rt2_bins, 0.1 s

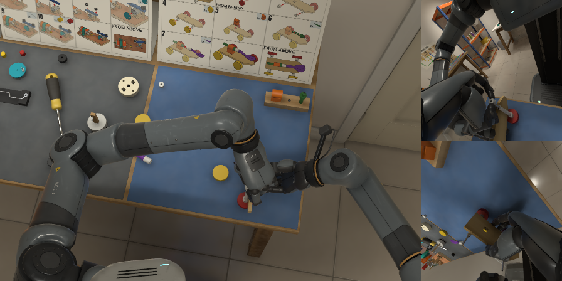R 452 -93 77, -21 98 -1, -1 -1 -100, 51, tips 16 36 123, 29 103 123, 6 103 124, -13 40 67. L 398 -93 116, -5 -2 -100, 68 73 -5, 2, tips 17 -32 107, 25 -56 109, 6 -44 65, -13 -41 59. Camera 51 -93 1289, 35 9 -93, 25 -97 0

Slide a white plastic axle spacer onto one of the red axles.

0 128 128 128 128 128 128 159 128 128 128 128 128 128 128 128 128 128 128 128 128 128 127 128 128 128 255 128 128 128 128 128 128 128 128 128 128 128 128
